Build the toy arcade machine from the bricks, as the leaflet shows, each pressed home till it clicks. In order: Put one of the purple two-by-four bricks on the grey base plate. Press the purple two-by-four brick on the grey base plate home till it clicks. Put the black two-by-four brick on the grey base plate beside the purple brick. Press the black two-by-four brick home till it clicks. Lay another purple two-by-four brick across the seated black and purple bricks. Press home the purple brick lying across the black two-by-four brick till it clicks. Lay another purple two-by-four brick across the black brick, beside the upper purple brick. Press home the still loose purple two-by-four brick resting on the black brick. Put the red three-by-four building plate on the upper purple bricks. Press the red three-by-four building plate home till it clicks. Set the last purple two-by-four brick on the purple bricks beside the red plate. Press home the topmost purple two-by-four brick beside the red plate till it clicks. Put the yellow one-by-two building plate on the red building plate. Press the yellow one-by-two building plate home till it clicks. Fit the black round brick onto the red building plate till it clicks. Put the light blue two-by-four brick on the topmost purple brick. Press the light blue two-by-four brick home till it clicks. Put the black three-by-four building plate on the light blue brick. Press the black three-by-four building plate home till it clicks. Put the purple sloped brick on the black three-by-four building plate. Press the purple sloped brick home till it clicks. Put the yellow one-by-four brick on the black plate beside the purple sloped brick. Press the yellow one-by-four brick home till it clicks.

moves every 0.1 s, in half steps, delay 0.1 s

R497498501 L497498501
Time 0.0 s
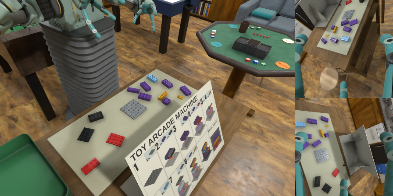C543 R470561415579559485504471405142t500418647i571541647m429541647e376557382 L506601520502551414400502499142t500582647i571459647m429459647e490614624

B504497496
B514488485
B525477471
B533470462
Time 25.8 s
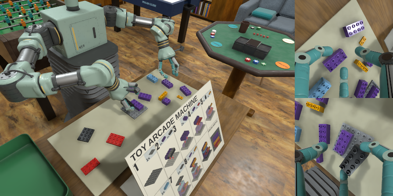C543 R489643394537586536440551439072t500456646i538522646m462522647e397598363 L541643446535584458553445435050t500533647i529483646m472484646e537613537

R523512513500484500500
R512512508m506499499
R502508504i495499500
hold
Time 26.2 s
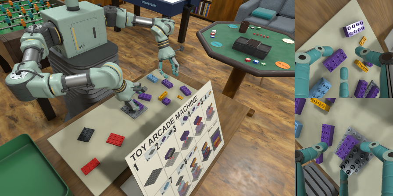C543 R492645396534586539444551435072t500456646i538522646m462522647e402599364 L541643446535584458553445435050t500533647i529483646m472484646e537613537

R497500501
Ri494499500
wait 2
R499510502i494499499
R499520502499500497500
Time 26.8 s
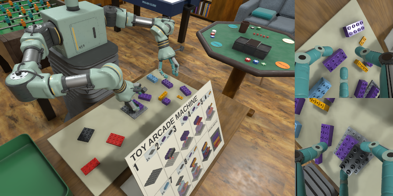C543 R492646395534586539444551435072t500456646i538522647m462522647e402600364 L541643446535584458553445435050t500533647i529483646m472484646e537613537

R499526502
R499522502i494499499
R498516503
R498512503
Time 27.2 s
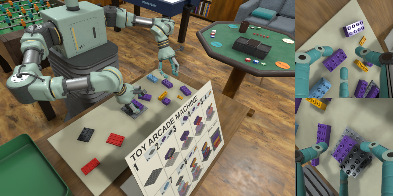C543 R492650396535585539445552435071t500456646i538522647m462522647e401603364 L541643446535584458553445435050t500533647i529483646m472484646e537613537

R499506502
R499504502
hold
hold
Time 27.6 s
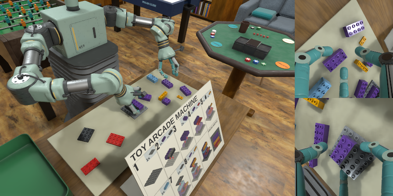C543 R492652396535585539445552435071t500456646i538522647m462521646e401603364 L541643446535584458553445435050t500533647i529483646m472484646e537613537

Rm506500500
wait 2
Rt500492500i502504499m498505500
Ri503505499m497506500
Ri504506500m496506500
Ri504504500m495503500
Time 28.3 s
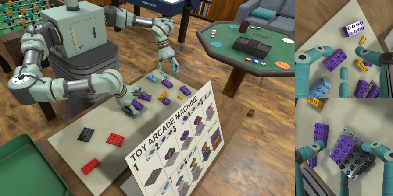C543 R492652396535585538445552435081t500449646i540526646m460525647e401603364 L541643446535584458553445435050t500533647i529483646m472484646e537613537

Ri504501500m495503500
Ri503499500m495502500
R499496502
Rm498500500
Rm500499500
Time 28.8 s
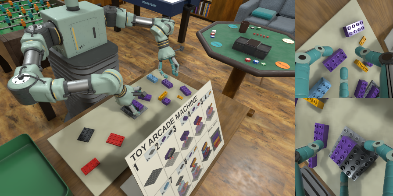C543 R492652396535585539445552435088t500449646i544526646m454527647e401603364 L541643446535584458553445435050t500533647i529483646m472484646e537613537

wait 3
R499480502494500508500
R498464503488500514500
R495452511483498522500
R490458519480498527500
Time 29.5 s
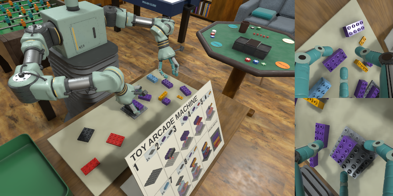C543 R492648396530589535442546433088t500449646i544526646m455526647e405597366 L541643446535584458553445435050t500533647i529483646m472484646e537613537

R484468528476498532500
R477482535476498532500
R474492540476498532500
R473500537476498529500
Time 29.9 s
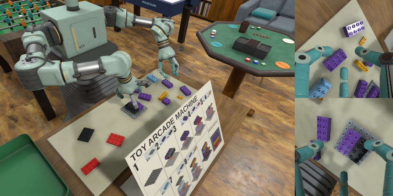C543 R489644400515596524437528428088t500449646i544526646m455526647e412588369 L541643446535584458553445435050t500533647i529483646m472484646e537613537

R480510527480498527500
R486518517484498521500
R494524508
R497526505
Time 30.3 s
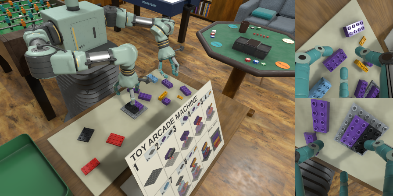C543 R485646405498599511435507424088t500449646i544526646m455526647e420582375 L541643446535584458553445435050t500533647i529483646m472484646e537613537

R495530504499500502500
R494532506
R493538510i501500501
R492544512
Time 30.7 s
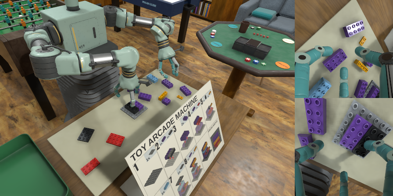C543 R485650405498600509435505424088t500449646i544526645m455526647e421584375 L541643446535584458553445435050t500533647i529483646m472484646e537613537

R493542510
Ri500498504
Ri499497505
Ri499496505
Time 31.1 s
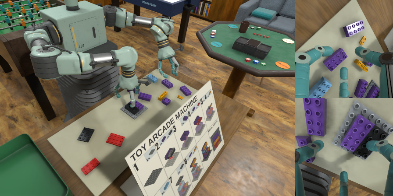C543 R485651406500600505435504424090t500449646i546529643m455526647e422585375 L541642447535584458553445435050t500533647i529483646m472484646e537613537

Ri499495506
R492530502i499495506 L498502496
R493518500 L489516488
R495502497i499494505 L483536479500502500500
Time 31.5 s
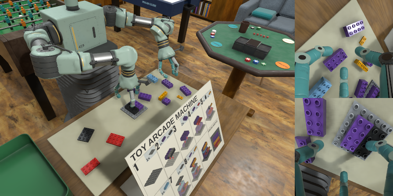C543 R485651406500600504435503424089t500449646i545528645m455526647e422584375 L541643446535584458553445435050t500533647i529483646m472484646e537613536

R496490495 L479548477
R496478495i500495503 L484550485t500496500i497502500m503502500
R497468498 L488538492t500495500i496502500m504502500
R497458501i501498500 L493528500500500500500t500495500i496502500
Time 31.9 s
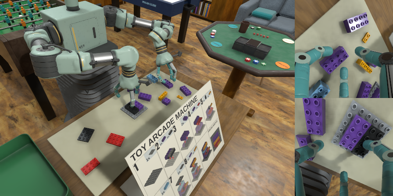C543 R485649405497600508435504424087t500449646i544523650m455526647e421582375 L538652443534584458553446435046t500531647i527484646m473485646e536618534

R496458502i501502498 L494516501t500495500i496502500m504502500
R496464502i500503497 L496510502t500499500i499501500m501500500
R497476501i500503497 Lt500496499i495503499m505503499
Lt500499500i498501500m502501500
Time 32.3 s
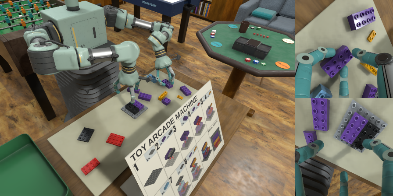C543 R485642405497599510435505424087t500449646i544524648m455526647e421579376 L538655443534584458553446435038t500526646i524486646m476486646e536620534

Lt500498499i497502499m503502499
Ri501501500 Lt500497499i496502498m504502498
Lt500496499i495502498m505503498
Lm505502499
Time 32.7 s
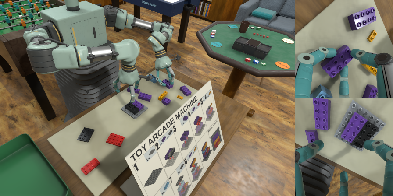C543 R485642405497599510435505424088t500449646i545526646m455526647e420579376 L538655443534584458553446435033t500523645i522488646m478488646e536620534

hold
Lt500504501i500499501m500498501
R496500499 L497496498
Li499499501
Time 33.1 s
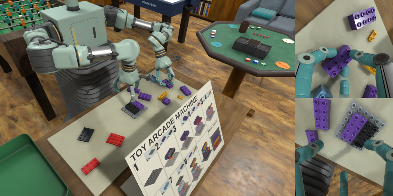C543 R485642405497599510435505424088t500449646i545526647m455526647e420579376 L538655443534584458553446435033t500523646i523488646m477488646e536620534

Lt500501501m501499501
L497498501m502499500
Li498500500
hold
R496496488501506496500t500509500i493496500m507496500 L497496501i497500500
R489494466501518491500t500512500i489494500m510494500 L497490501
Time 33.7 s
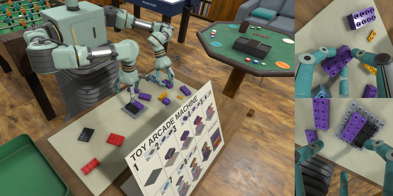C543 R485642405497599510435505424088t500449646i545526647m455526647e420579375 L538655443534584458553446435035t500525647i523487647m478487647e536620534

R482490445503530485500t500503500i498499500m502498500 L496470499i497499499m502500499
R479490431502536482500t500504499i494497499m506497499 L495442497500502500500
R476488424502540479500t500503500i497498500m503498500 L486426488500512500500i497500499m503501499
R477488422503540478500t500502500i497498500 L473432480500526500500
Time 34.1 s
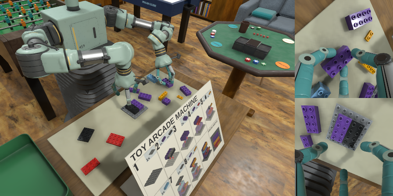C543 R483641397505599511425511435072t500457646i538522646m461522646e412581371 L538651442534584457553446435035t500525647i522487647m477486647e536617533

R477488422503542478500t500504500i494497499m506497499 L462452467500538500500i497501499
R477490422503540478500t500501500i498499500m502499500 L454474460500542500500
R477490422502542479500t500505499i494497499m506497499 L449488454500544500500m504501499
R476490424502540479500t500499501i502501501m499501501 L447494453500544500500
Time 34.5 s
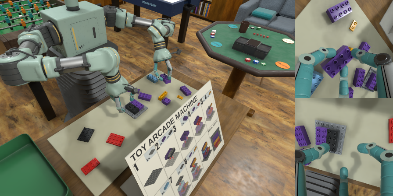C543 R480639381523597509413524458060t500461646i533519646m467519646e395585364 L531642436524584451537446425035t500525647i522487647m477487647e537613528

R477488422502542479500 L446494455498544499500m504502499
R476488424502540479500t500498501 L446494455498544499500i497501498
R478488425503542478500 L446496455500544500500
R478490425501542477500 L447496453500546500500
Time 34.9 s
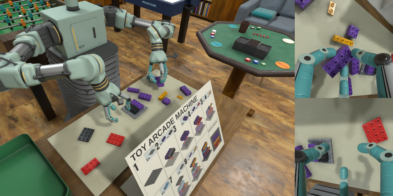C543 R476638367536593503409536481063t500460647i534520647m466520647e383589362 L521641427510584447515446418034t500525647i522487647m478488647e536614521

R480490425501542477500 L447496453499546502500
R479490424502540479500 L447496453499544502500
R479488426502540479500 L446496455499544502500m504500499
R480488429502540479500 L446496455498544499500i496501500
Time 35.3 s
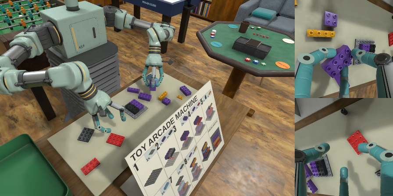C543 R473636353548588494412548505063t500461647i534520647m466520647e374593361 L512641419495584446492446416034t500525647i522487646m478488647e534614513

R481490437502536482500 L447496453498544499500
R486492452500528486500 L447494453498544499500
R491494470499518490500 L447494453500544500500
L447496453500544500500
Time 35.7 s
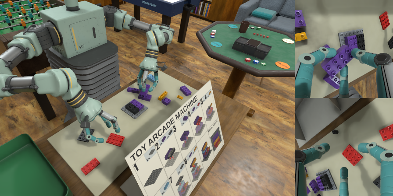C543 R471635342554583485420556521063t500461647i534520647m466520647e370595361 L503641411483584449473446421034t500525647i522487647m478488647e532613505

R498494496 L449496454500544500500
L449496454499544502500i495501498m504500498
L451500458499536502500
L457508464500522500500
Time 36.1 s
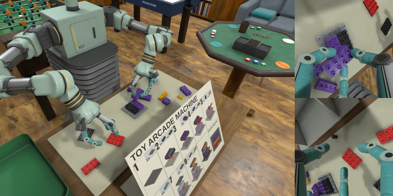C543 R470635340555582483422558524063t500461647i534520647m466520647e369595361 L493640401468584456450446432034t500525647i522488647m478488646e527611491

L469512475498510499500m505500499
L482512488
L494508498i496500499
hold
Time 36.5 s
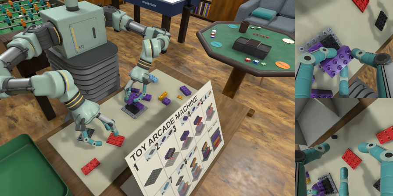C543 R470635340555582483422558524063t500461647i534520647m466520647e369595361 L487643397465584459445446436034t500525647i522488646m478487647e524612487

hold
Lm506501499
hold
hold
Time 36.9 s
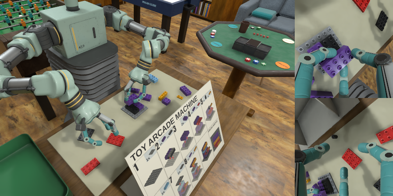C543 R470635340555582483422558524063t500461647i534520647m466520647e369595361 L487643397465584458445446436034t500525647i522488647m478487647e524612487

hold
hold
R503496507 L501498506m505501498
hold
hold
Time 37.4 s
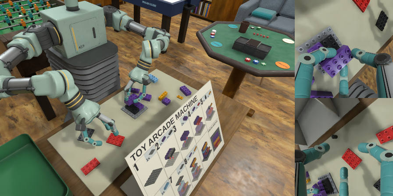C543 R471635340555582483422558524063t500461647i534520647m466520647e369595361 L487643397465584458445446436034t500525647i522488647m478487647e525612488

Lm505501498
hold
hold
L502506504
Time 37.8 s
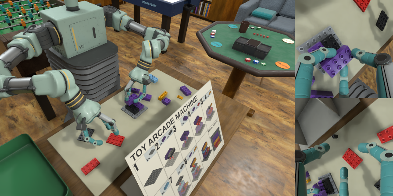C543 R471635341555582483422558524063t500461647i534520647m466520647e369595361 L488643397465584458445446436034t500525647i522488647m478487646e525612488

L504512505i495500499e497520501
L504516505499498497500e497520501
L501514506i494500498m505501499
L498512503
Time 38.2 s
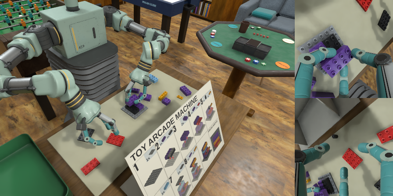C543 R471635341555582483422558524063t500461647i534520647m466520647e369595361 L488645397465584458445446436034t500525647i522487647m478488646e525614488

L498510503500500500500
L499508502
L501506503
hold
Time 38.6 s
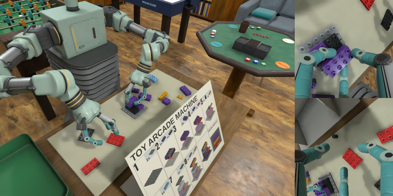C543 R471635341555582483422558524063t500461647i534520647m466520647e369595361 L488648397466584458445446436034t500525647i522487646m478487647e524615488

hold
hold
Lt500504500i498498499m502498499
L499498502t500509500i504495499m497495499
Li505494500m496494499
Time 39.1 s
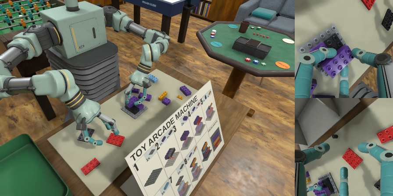C543 R471635341555582483422558524063t500461647i534520647m466520647e369595361 L488648397466584458445446436038t500529647i523487646m477487646e524616488

Li505494500m495494500
Lt500501500i504498501m496498501
Li504499501m497500501
Li503500501
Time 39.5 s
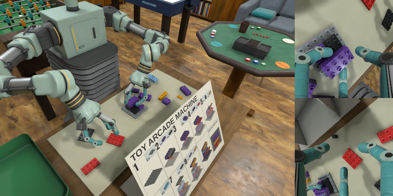C543 R471635341555582483422558524063t500461647i534520647m466520647e369595361 L488648397466584458445446436051t500534647i529482646m472482647e524616488

L499494502i501501500m499501500
L499480502508500496500
L496464502516500491500
L488454504526502486500
L477456506531502482500t500504500i503498500m496498500
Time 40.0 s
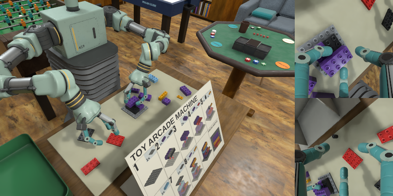C543 R471635341555582483422558524063t500461647i534520647m466520647e369595361 L488645397469587463444451433051t500534647i529483646m471483647e523608484

L467466510535502480500t500512500i511494500m489494500
L460478514536500478500t500518500i515491500m485491500
L454486515536500478500m488493500
L454494515535502480500i507496500
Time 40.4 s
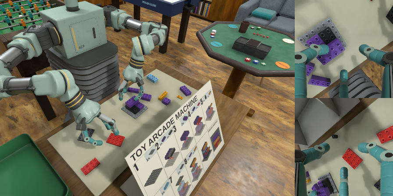C543 R471635340555582483422558524063t500461647i534520647m466520647e369595361 L482640399479596483439473426078t500548647i540477647m460477647e515594474

L466504511531502482500
L478516507523500487500
L489522505513500492500
L494526506
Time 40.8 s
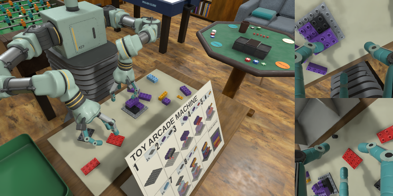C543 R471635341555582483422558524063t500461647i534520647m466520647e369595361 L477642401489599501437493423087t500552647i544474647m456474647e508589466

L497530505
L494534506
L489540505
L487546506
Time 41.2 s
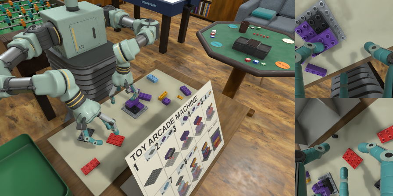C543 R471634341555582483422558524063t500461647i534520647m466520647e369595361 L477645401491600501437495423086t500552647i544474645m456474647e508591466

L489542505
Li499501504
Li498503505
Li498503506
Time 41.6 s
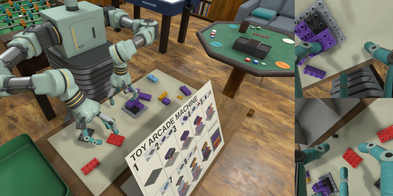C543 R471634341555582483422558524063t500461647i534520647m466520647e369595361 L476647401495600499437497423089t500552647i547472643m456474647e507591465

hold
L496532507i498504507
L498520506
L504504505i498505507
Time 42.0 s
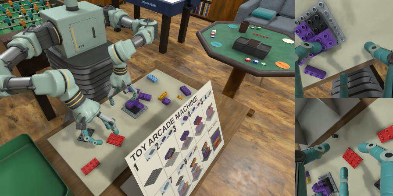C543 R471634341555582483422558524063t500461647i534520647m466520647e370595361 L476646401496600499437497423089t500552647i546472644m456474647e507591465

L507492504
L511478505
L522462510i500503501
L537446517502498508500
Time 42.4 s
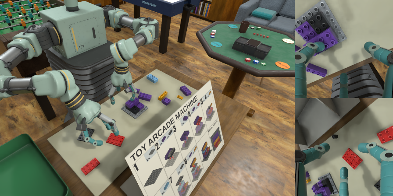C543 R471635340555582483422558524063t500461647i534520647m466520647e369595361 L477644401492600501436496423086t500552647i544476651m456474647e507588466

R497494505500500500500 L546452525497486501500i501499497e528484530
L547472526493472496500i501497497
R501496503 L546490525491462492500i501497497
L543496521491458492500
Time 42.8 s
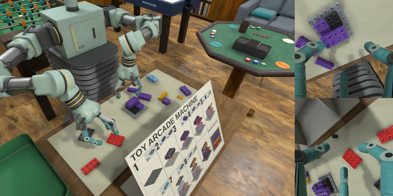C543 R471634341555582483422558524063t500461647i534520647m466520647e369595361 L485637404492600498445494417087t500552647i544475648m456474647e513586472

L542498520491456492500
L542498520491456489500
L542498520491456489500
L542498520491456489500
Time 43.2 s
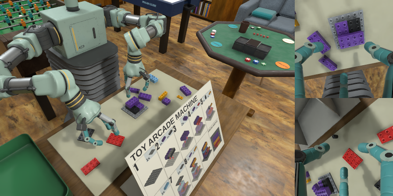C543 R471634340555582483422558524063t500461647i534520647m466520647e369595361 L492637407498600493465492407087t500552647i545474647m456474647e517587477

L543498521489456491500
L541500522491456492500
L541500522492456490500
L541500522492456490500
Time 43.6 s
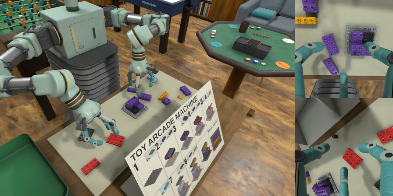C543 R471634340555582483422558524063t500461647i534520647m466520647e369595361 L500637411508599487494488401087t500552647i545474647m456474647e522588484

L542498520491456489500
L542498520491456489500
L542498520491456489500
L542498520491456489500e510512514
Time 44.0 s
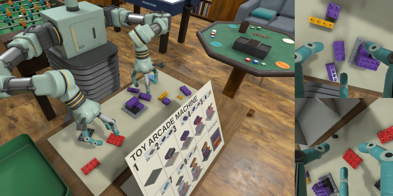C543 R471634340555582483422558524063t500461647i534520647m466520647e369595361 L507637413517597486517483403087t500552647i545474647m456474647e524588487

L542498520491456489500e508508513
L542498520489456491500e508506513
L543498519491458489500e507502512
L543498519491456489500e504500508
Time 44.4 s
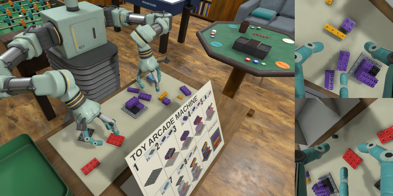C543 R471635340555582483422558524063t500461647i534520647m466520647e369595361 L515638417527595486540475412087t500552647i545474647m456474647e526589490

L540500519492456490500e501488506
L540500519491456489500e502484508
L542498520491456489500e500478507
L543498519491456489500e498480503
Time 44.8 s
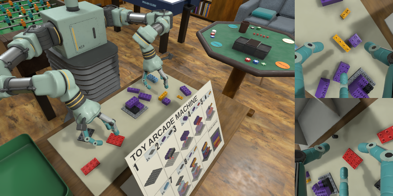C543 R471634340555582483422558524063t500461647i534520647m466520647e369595361 L523638420538592490563467429087t500552647i545474647m456474647e527586492

L543498519489456491500e497484501
L543498519489458491500e497484501
L542498520491458489500e497488498
L542498520492456490500e493482496
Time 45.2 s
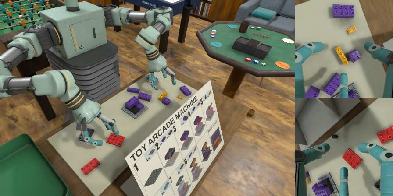C543 R471635340555582483422558524063t500461647i534520647m466520647e369595361 L530638423544590495575460448087t500552647i545474647m456474647e526583493

L542498520491456489500e493484493
L541498518491456489500
L541498518491456489500
L543498519489456491500e492492490
